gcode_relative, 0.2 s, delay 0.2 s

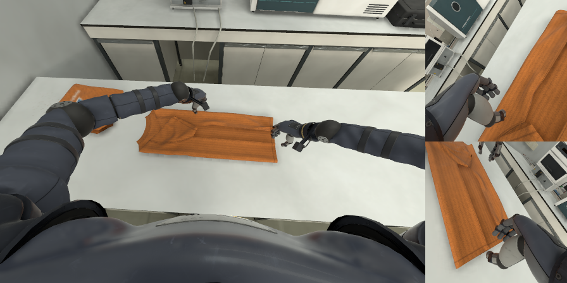R 472 -272 96, -1 0 -100, 79 61 -1, 36, tips 15 21 124, 21 72 125, 4 72 125, -12 72 122, -28 75 109. L 622 97 111, 5 8 -100, -88 47 -1, 36, tips 15 -21 124, 21 -72 125, 4 -72 125, -13 -73 122, -28 -75 110. Base. Head 3 62. Camera 115 3 725, 47 3 -88, 5 -100 0

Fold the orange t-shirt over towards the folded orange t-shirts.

T1 G91 G1 X-2.6 Y-1.5 Z-0.6 A0.0 B-0.1 C1.1 S36.0
T2 G91 G1 X-0.7 Y-8.3 Z1.0 A0.3 B-0.2 C-0.7 S36.0
